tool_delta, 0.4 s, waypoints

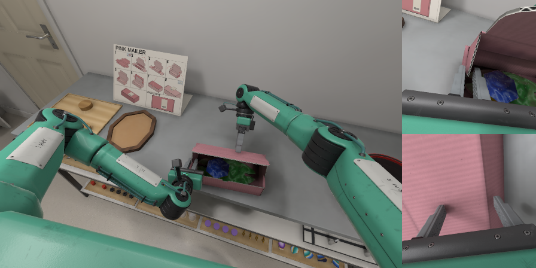R 149 617 462, -15 74 -65, 17 67 72, 84. L -31 623 396, 20 39 90, 98 -4 -20, 14. Base. Head 12 49. Camera 1522, 0 76 65, 100 0 0

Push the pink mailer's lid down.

R499502522494500500500 L502498504500501500514 B500500500
